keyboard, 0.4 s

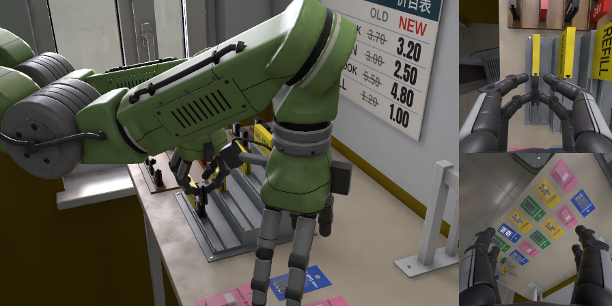R 69 378 454, 0 100 0, 39 0 92, 126, tips 18 -74 147, 18 74 147, -18 74 147, -18 -74 147. L -71 498 833, -10 96 27, 94 -1 35, 22, tips 19 19 146, 18 -19 147, -18 -12 145, -18 13 145. Base. Camera 1429, -1 46 89, 100 2 0

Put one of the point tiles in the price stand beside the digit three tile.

L> f7
